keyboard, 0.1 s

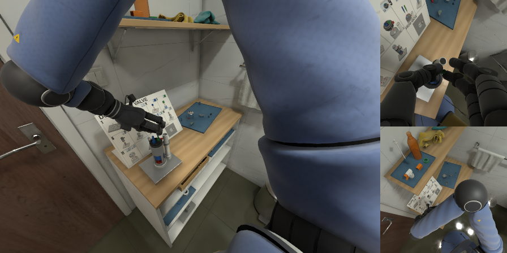R -145 338 430, 47 77 44, 88 -38 -28, 5, tips 0 -13 177, 15 20 178, -15 8 177. Base. Head -27 37. Camera 569, 0 60 80, 100 0 0

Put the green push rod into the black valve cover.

> f2 x5
